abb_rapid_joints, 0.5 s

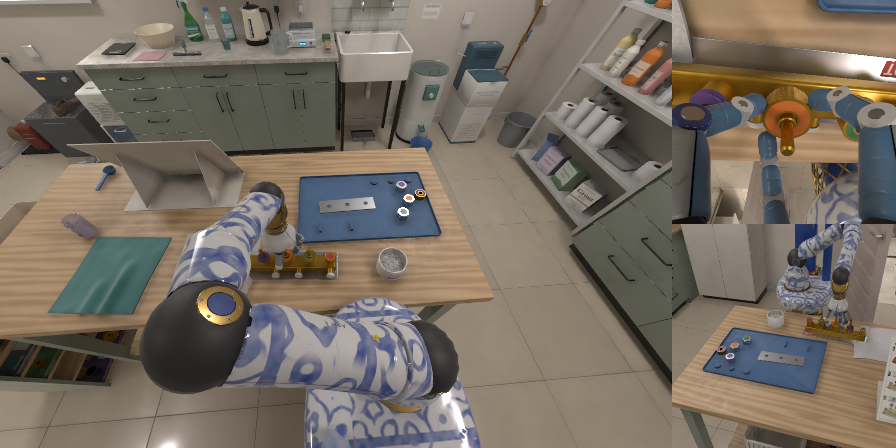R joints -95 51 -73 115 58 62 112, 369 273 950, 0 1 -100, -48 -88 -1, 43, tips 0 -26 145, 28 16 146, -29 -2 143. Torso joints 572. Base. Head -4 54. Camera 13 146 1587, 59 -4 -81, -7 -100 0
MoveAbsJ [-94.6,50.7,-72.9,115.1,57.9,61.7,112.4], vmax, fine, tool0;
g_MoveTo 42.9;
Set_thumb [0.0,-26.4,145.1];
Set_index [28.3,15.9,146.4];
Set_middle [-29.4,-2.0,142.6];
Set_torso [572.4];
Set_base [0.0,0.0,0.0];
Set_head [-4.0,54.0];

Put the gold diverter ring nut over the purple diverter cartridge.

MoveAbsJ [-93.6,41.5,-78.6,113.0,46.1,65.5,100.1], vmax, fine, tool0;
g_MoveTo 54.7;
Set_thumb [0.0,-35.3,146.0];
Set_index [31.4,18.2,146.4];
Set_middle [-30.7,16.2,146.1];
Set_base [0.1,0.1,0.0];
